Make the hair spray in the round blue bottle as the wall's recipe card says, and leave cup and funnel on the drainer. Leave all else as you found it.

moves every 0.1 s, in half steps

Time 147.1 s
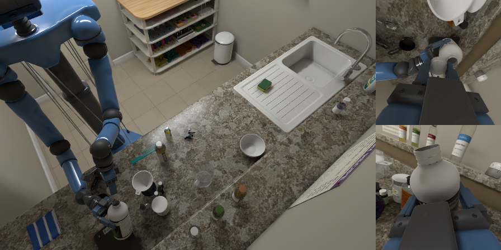C558 R414757285591498458462452421089e315751375 L407734309496588453565466432041e391725405

L537484440497466525500
L526490462497478515500
L510494483498488506500
R499494504498500499500 L501496498
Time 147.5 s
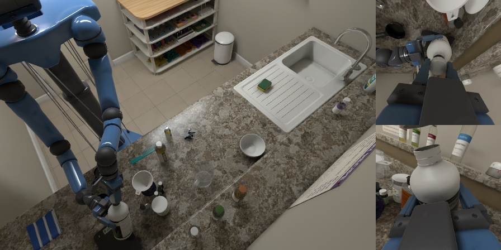C558 R414758285591498458462453420089e315751375 L411732302495587452577473443041e395715400

hold
hold
hold
hold
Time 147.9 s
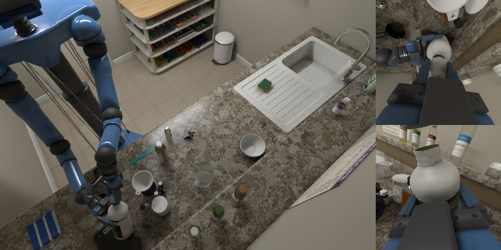C558 R414757285591498458462453421089e315751375 L411732302495587451577473443041e395715400

L498506496
L498512493
L497516490
L498520489497500500500
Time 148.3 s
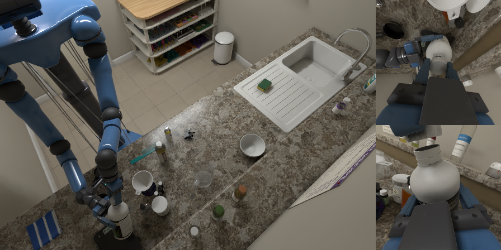C558 R414757285591498458462453421089e315751375 L411735300495587451577473442041e395715400

L497520490
L498516493
L498510496
L498508496
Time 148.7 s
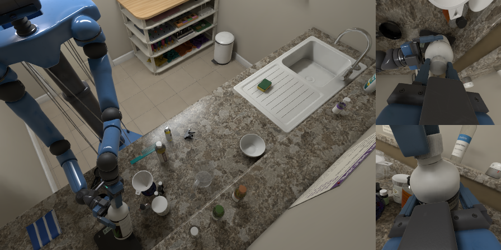C558 R414757285591498458462453421089e315751375 L411739298495587451577472443041e395715400

R499496502
L497502500
L496500502
hold
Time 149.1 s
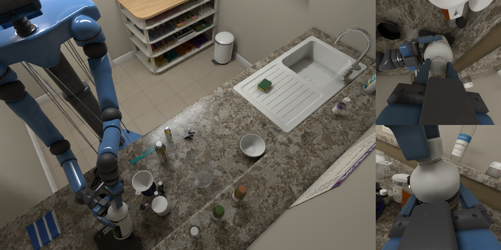C558 R414758285591498458462453420089e314751375 L411739298495587450577471443041e394715400

hold
L496500502500540480500
L496500502496580458500
L496500502495594449500
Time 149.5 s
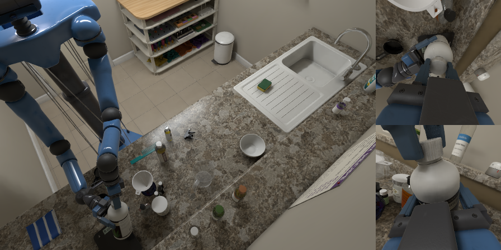C558 R414758285591498458462453421089e314751375 L411739298495587450544457421041e394715400

L496500502495596449500
L496500502496596448500
L496500502495596449500
L496500502495596449500
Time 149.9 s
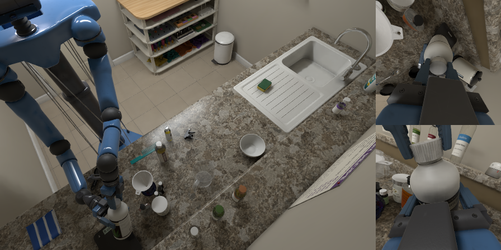C558 R414758285591498458462452421089e314751375 L411739297495587451464452420041e394715400

L496500502495594449500
L495500504495594449500
L495500504495596449500
L496500502495596449500
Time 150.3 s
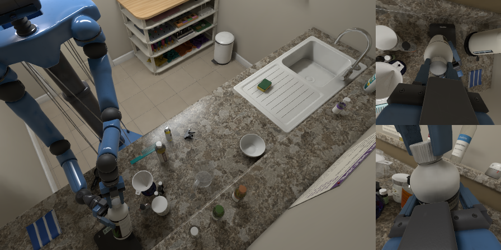C558 R414758285591498458462452421089e314751375 L411739297496587451408478468041e394715399

L496500502495596449500
L496500502495596449500
L495500504495596449500
L495500504494596451500
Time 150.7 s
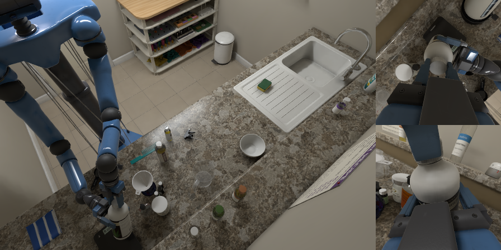C558 R414758285591498458462452421089e314751375 L411739297496587450409518537041e394715400

L495500504496596452500
L498500503497596450500
L496500505497596450500
L496500505497596450500
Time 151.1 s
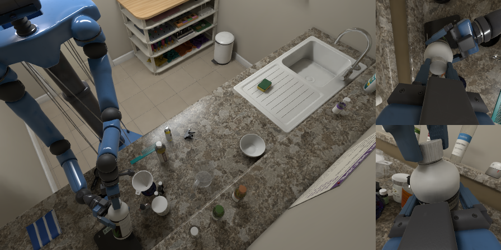C558 R414758285591499458462452421089e314751375 L411740297496587450458544580041e394715400

L496500505497594450500
L498500503497594450500
L498500503497594450500
L498500503497594450500
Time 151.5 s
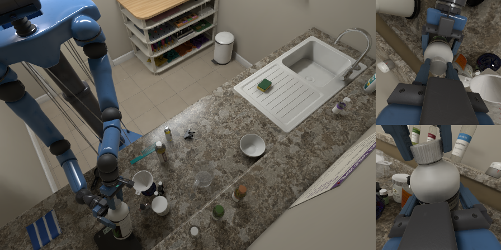C558 R414758285591498458462453421089e314751375 L411740297495587450546546576041e394715400

L498500503496588452500
L498500503497556470500
hold
hold
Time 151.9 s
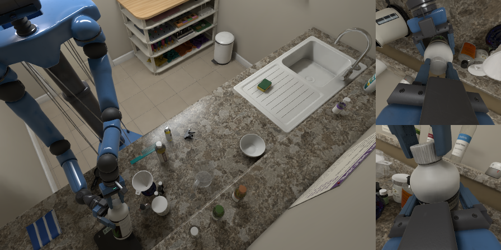C558 R414758285591498458462452421089e314751375 L411740297495587450576536555041e394715400

hold
L499498502502502501515
hold
hold
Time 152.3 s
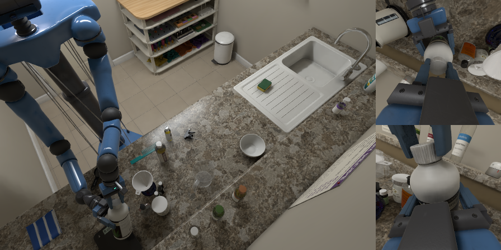C558 R414758285591498458462453421089e315751375 L411740297495587451576535554041e394715400

hold
hold
hold
hold
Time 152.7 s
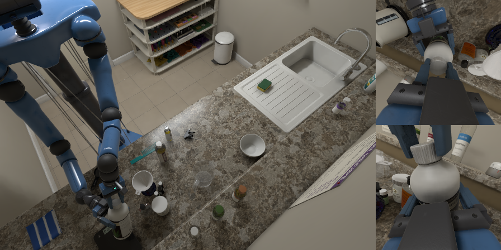C558 R414758285591498458462452421089e314751375 L411740297495587451576535554041e395715400

hold
hold
L499498502
hold
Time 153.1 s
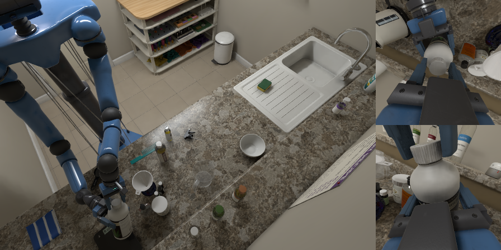C558 R414757285591498458462453421089e315751375 L411740297494587451576536554056e395715399

hold
hold
hold
L498496503
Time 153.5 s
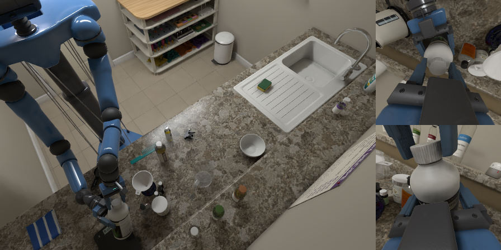C558 R414757285591498458462453421089e315751375 L411740297494587451576536554056e395715399

hold
hold
hold
L499498502502462521500
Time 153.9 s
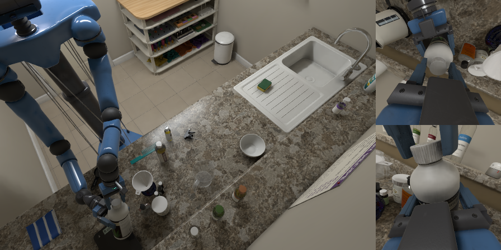C558 R414757285591498458462453421089e315751375 L411740298494587451573537557056e395715400

L499498502505424544500
L499498502506412549500
L500498503506410549500
L499498502505410551500
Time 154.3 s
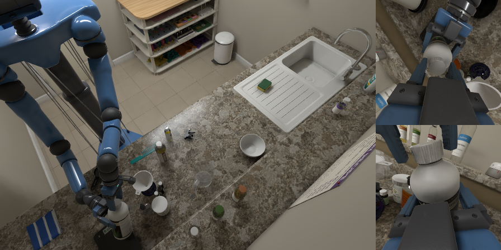C558 R414757285591498458462453421089e315751375 L411740298494587451505549587056e394715400

L499498502505410551500
L499498502507410552500
L499498502508412550500
L500498503506412549500
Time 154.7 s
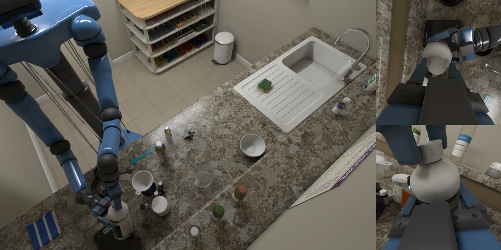C558 R414757285591498458462453421089e315751375 L411740297494587451433533567056e395715399

L499498502505410551500
L499498502505410551500
L499498502506412549500
L499498502506412549500
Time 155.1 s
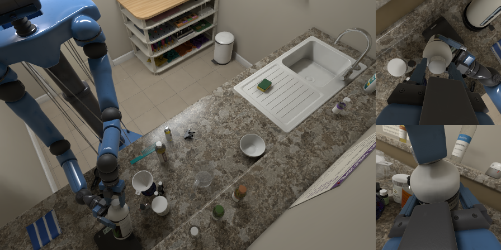C558 R414757285591498458462453421089e315751375 L411740297494587451401503516056e394715400

L499498502505410551500
L499498502505410551500
L499500502507412552500
L499498502507412552500
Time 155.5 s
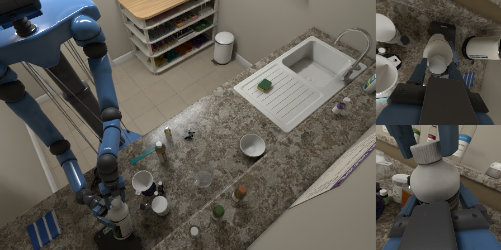C558 R414757285591498458462453421089e315751375 L411740297494587451426463444056e395715399

L500498503505410551500
L500498503506410549500
L499498502506410549500
L499498502505412551500
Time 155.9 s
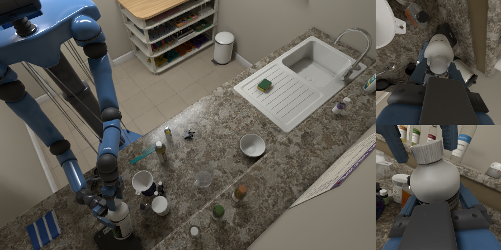C558 R414757285591498458462453421089e315751375 L411740297495587451495451413056e394714399

L499498502505412551500
L499498502505410551500
L499498502506416546500
L499498502504450528500
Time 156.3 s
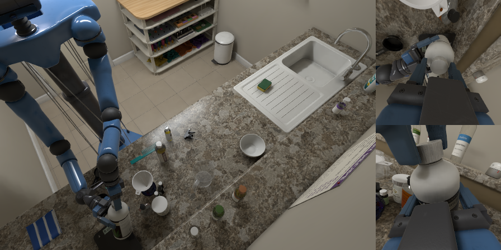C558 R414757285591498458462453421089e315751375 L411740297494587451562465430056e395715399

L499498502500482510500
hold
hold
L500498503500502500494
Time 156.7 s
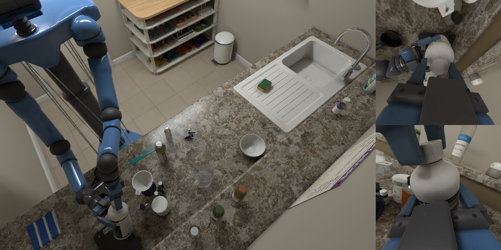C558 R414757285591498458462453421089e315751375 L411740297494587451565466432056e395715400

hold
L499498502
hold
L499496502500500500494
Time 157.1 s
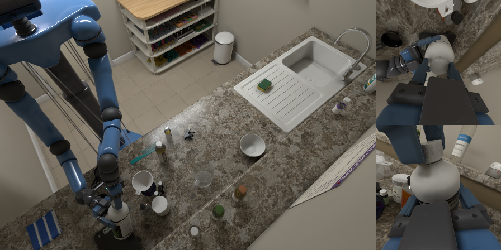C558 R414757285591498458462453421089e315751375 L411740297494587451565466432047e395715400

L499498502500500500494
L499498502500500500494
L498498503500500500494
L498498503500500500494
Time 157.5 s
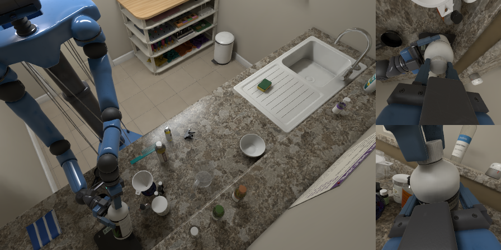C558 R414757285591497458462452421089e314751375 L411739297494587451565466432041e395715399

L498500503
L498500503500500500494
hold
hold
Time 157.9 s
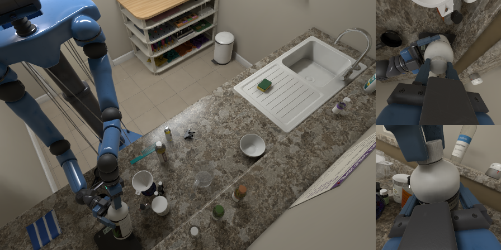C558 R414757285591497458462452421089e314751375 L411740297494587450565466432041e395715400

L498500503498540476500
L499500502496580455500
L499500502495594446500
L499498502495596446500
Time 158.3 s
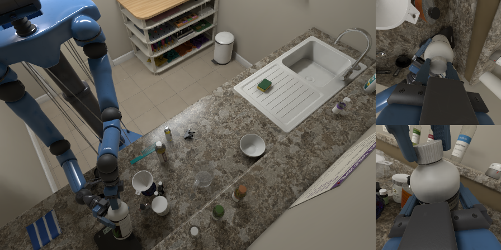C558 R414757285591497458462452421089e314751375 L411740297495587451505452413041e395715399

L499498502493596448500
L499498502493596448500
L496500502492596450500
L496498502492596450500
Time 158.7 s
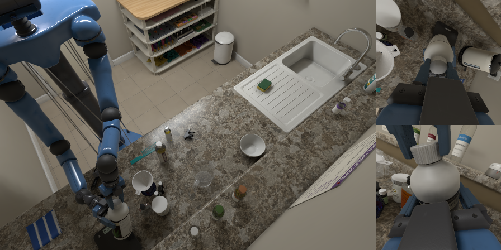C558 R414757285591498458462451421089e314751375 L411740297496587452430463439041e394714399

L496498502492596450500
L494498501492598450500
L494498501494598451500
L494498501494594454500
